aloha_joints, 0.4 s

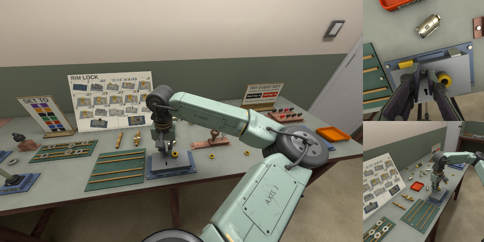R joints 66 100 -73 125 -71 98 -104, 596 -9 55, 0 0 -100, -24 -97 0, 14. Torso joints 547. Base. Camera 241 -14 490, 78 -13 -61, -16 -99 0
[1.151, 1.751, -1.267, 2.186, -1.246, 1.707, -1.810, 0.11, 0.547, 0.000, 0.000, 0.000]

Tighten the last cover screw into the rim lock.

[1.150, 1.712, -1.248, 2.185, -1.264, 1.747, -2.571, 0.12, 0.547, 0.000, 0.000, 0.000]
